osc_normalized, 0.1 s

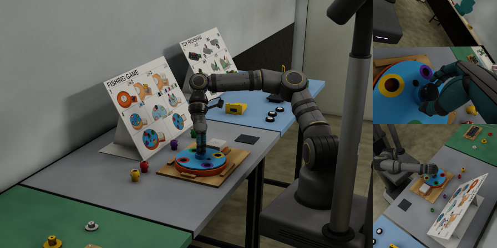R 431 111 71, 0 0 -100, -53 85 0, 42, tips 12 12 104, 20 67 106, 5 67 105. Base. Camera -413 1419 761, 53 -77 -36, -82 -57 0

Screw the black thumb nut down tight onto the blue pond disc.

[0.001, -0.002, -0.001, -0.002, -0.004, 0.276, -0.05, 0.000, 0.000, 0.000, 0.000, 0.000, 0.000, 0.000, 0.000, 0.000, 0.000, 0.000, 0.000]
